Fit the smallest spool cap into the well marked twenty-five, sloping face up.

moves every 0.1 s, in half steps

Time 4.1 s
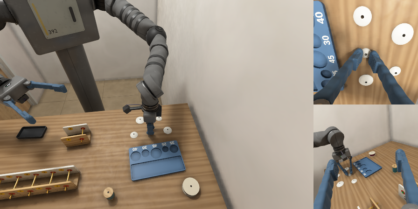C547 R412595336595507468468504405124e268599364 L491658352500600500503500600014e496585435

L499522503
L499512513
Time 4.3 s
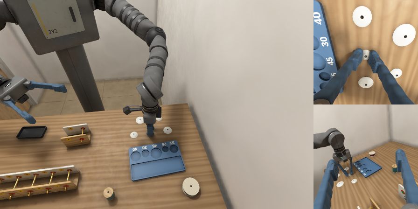C547 R412595336595507468468504405124e268599364 L491659352500600500503500600014e496586435

L500506529500498500500
L500506555
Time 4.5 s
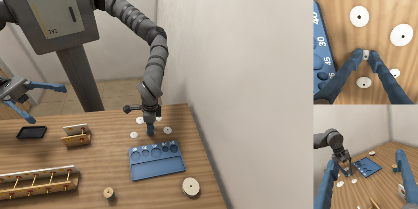C547 R412595336595507469468504405124e268599364 L491659354500600500502500600014e497586437

L502506580500496500500
L503506596500496500500
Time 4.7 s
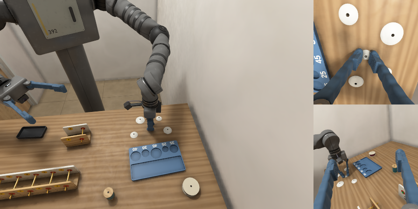C547 R412595336595507469468504405124e268599364 L491659359500600499502501600014e500587442

L503506603501494502500e545516595
L504506605503492501500
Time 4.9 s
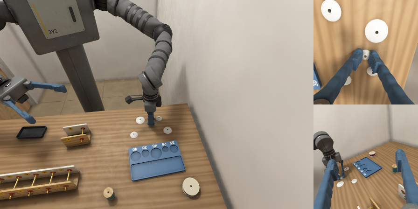C547 R412595336595507469468504405124e268599364 L491659368500600499500501600014e504588450

L502506606503490501500
L500506607503488501500
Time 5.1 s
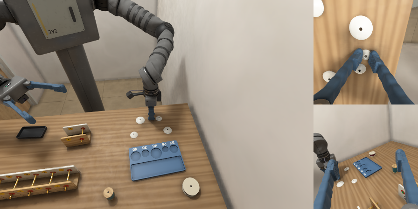C547 R412595336595507469468504405124e268599364 L491659375501600499498501600014e507589457

L503506603503488501500
L501506590503488501500
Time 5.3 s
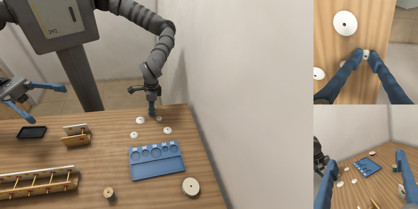C547 R412595336595507469468504405124e268599364 L492659384501600499494501600014e510589465

L501506571503490501500
L501506545
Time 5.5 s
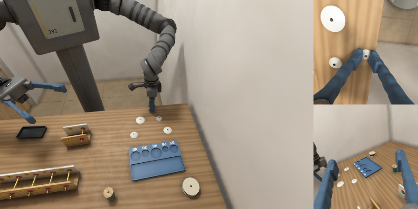C547 R412595336595507469468504405124e268599364 L492659390501600499491501600014e511589470

hold
hold
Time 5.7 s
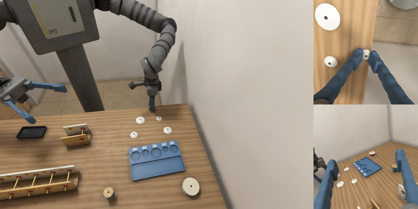C547 R412595336595507469468504405124e268599364 L492659391501600499491501600014e512589473

L500506504
hold
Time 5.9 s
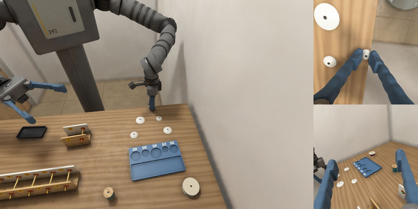C547 R412595336595507469468504405124e268599364 L492659392501600499490501600014e512589473

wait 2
L500506504
L501506509501500502511
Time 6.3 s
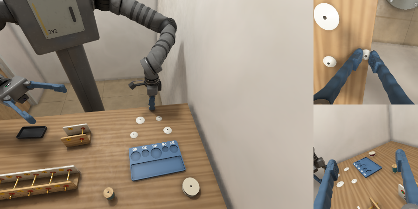C547 R412595336595507468468504405124e268599364 L492660392501600500490500600014e512589473

L499506510
L500506507
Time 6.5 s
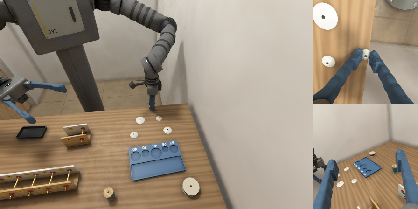C547 R412595336595507469468504405124e268599364 L492660393500600500490500600022e512589474

hold
L500502500497498499500
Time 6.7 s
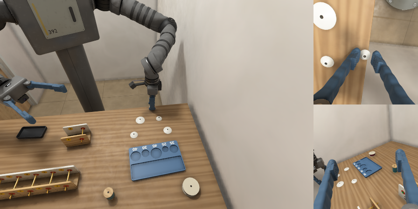C547 R412595336595507468468504405124e268599364 L492660393500600500490500600025e512589474

L498502501486498497500
L496500500472496494500
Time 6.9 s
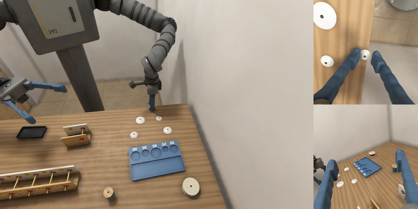C547 R412595336595507469468504405124e268599364 L492660393501600496490504599025e512589475

L496502500462496493500e497530583
L497504499455496493500
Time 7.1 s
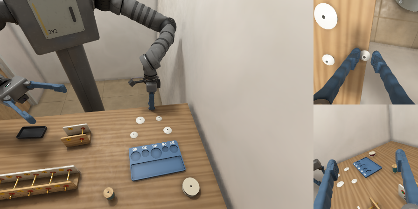C547 R412595336595507469468504405124e268599364 L491660393502599489489512599025e512591481

L500506500453494494500
L501506497452494495500
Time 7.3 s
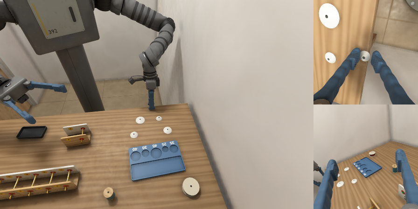C547 R412595336595507469468504405124e268599364 L491661393505596473487527595025e511594489

L501506494452494495500
L502504492453496494500
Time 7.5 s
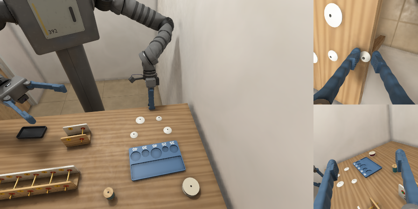C547 R412595336595507469468504405124e268599364 L491662393506592461486539591025e510596497

L501502490466498496500
L502496489
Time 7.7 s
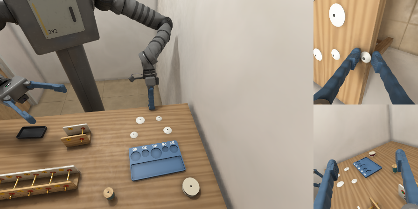C547 R412595336595507469468504405124e268599364 L491662392508588453486548587025e509597502

L502490492
L501482494
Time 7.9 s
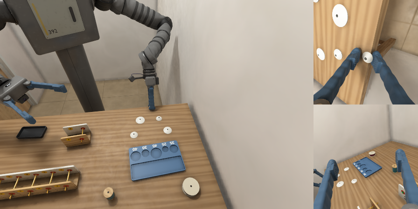C547 R412595336595507469468504405124e268599364 L492661391508587451486550586025e509597504

L501480497
L501480494
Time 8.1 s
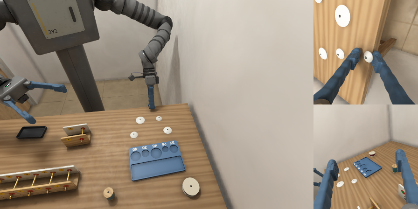C547 R412595336595507468468504405124e268599364 L492659391508587451486550586025e509597504

L502484492508500502500
L503486486516500502500
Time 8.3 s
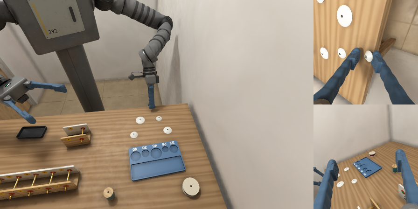C547 R412595336595507468468504405124e268599364 L492658390508587452486548586025e509596503

L503494486527500504500
L501500487534500504500
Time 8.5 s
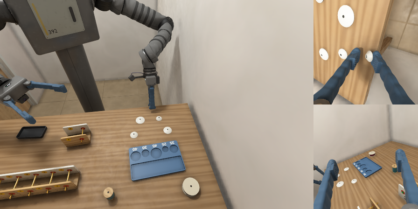C547 R412595336595507468468504405124e268599364 L492657389507591458486542590025e510596498

L500504493538500507500
L500504496538500507500
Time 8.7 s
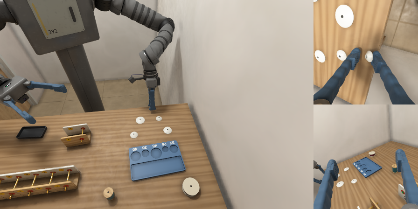C547 R412595335595507468468504405124e268599365 L492658388505595468485532593025e511595492

L499504498529500505500
hold
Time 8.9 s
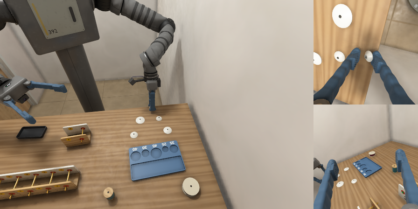C547 R413595336595507468468504405124e268599365 L492658388504597476485525596025e511594486

hold
L500500500503500501484
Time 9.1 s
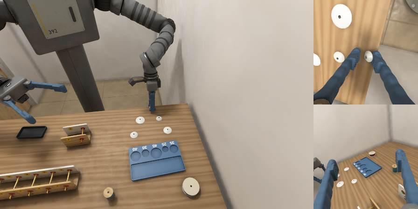C547 R413595336595507468468504405124e268599364 L492658388504597478485523596025e511593484

hold
hold
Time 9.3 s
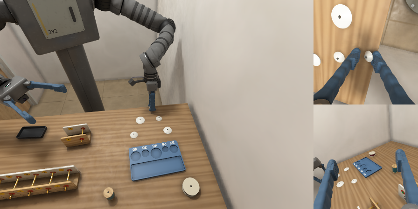C547 R412595336595507468468504405124e268599364 L492658388503597478485522596025e511593483

hold
hold
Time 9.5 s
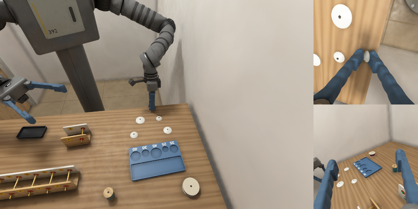C547 R412595336595507468468504405124e268599364 L492658388503597478485522596009e511593483

hold
L500500500500500500497
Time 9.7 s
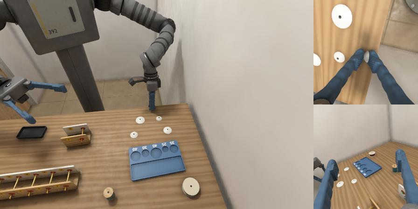C547 R412595336595507468468504405124e268599364 L492658388503597478485522596009e511593483

hold
hold
hold
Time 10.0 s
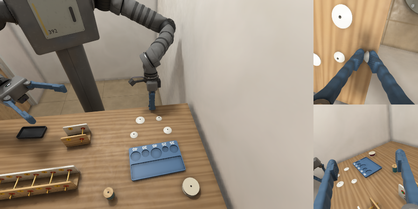C547 R412595336595507468468504405124e268599364 L492658388503597478485522596009e511593483

L505488485
L510474467
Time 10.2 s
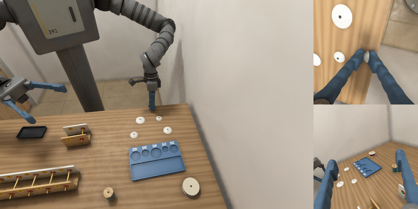C547 R412595336595507468468504405124e268599364 L492658388503597478485522596009e511593483

L517462434497500499500
L526460407
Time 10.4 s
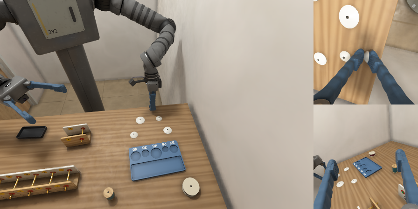C547 R412595336595507468468504405124e268599364 L493655384503597478485523596009e512592480

L531466387496500498500
L534474376
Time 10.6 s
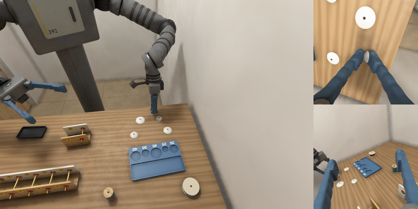C547 R412595336595507468468504405124e268599364 L496652375504597477485523596009e511591472

L534482373496500498500e472494390
L535486370e463494388
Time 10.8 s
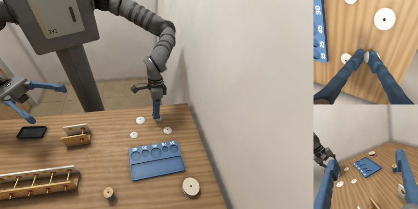C547 R412595336595507468468504405124e268599365 L498651365504597476485524596009e509590463

L535492370494500499500
L535496370
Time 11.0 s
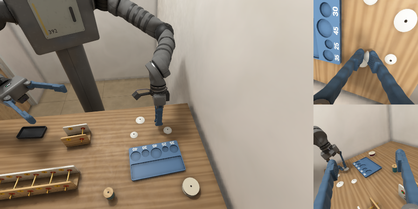C547 R413595336595507468468504405124e268599365 L501650355504597476485524596009e506589454

L537500369
L534504373496498498500
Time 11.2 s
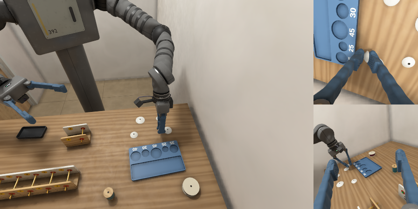C547 R413595336595507468468504405124e268599365 L504650345503597475485525596009e501588444

L530504388
L523506411495498496500
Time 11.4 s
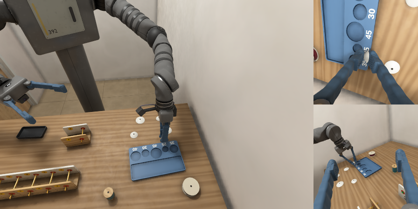C547 R413595335595507468468504405124e268599365 L506650335503597475484525595009e495585434

L515504445
L509502473496500498500
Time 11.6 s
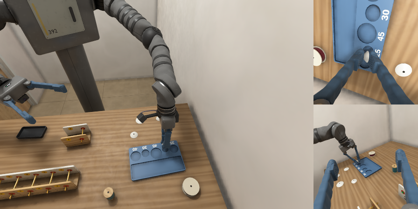C547 R412595336595507468468504405124e268599365 L507650330504597474484526595009e491584428

L505502490
hold
